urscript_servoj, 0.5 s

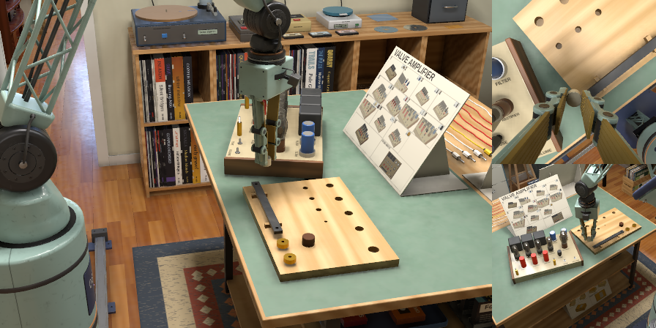R joints -14 23 125 -2 33 64, 595 131 112, 0 -2 -100, -74 -67 2, 26. Torso joints 32. Camera 233 -1270 809, 19 87 -45, 98 -22 0
servoj([-0.2417, 0.3945, 2.1807, -0.0419, 0.5717, 1.1101])
rq_move(217)
set_torso([0.032])

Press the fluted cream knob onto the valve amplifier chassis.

servoj([-0.4284, 0.3978, 2.1155, 0.0041, 0.6315, 1.2143])
rq_move(255)
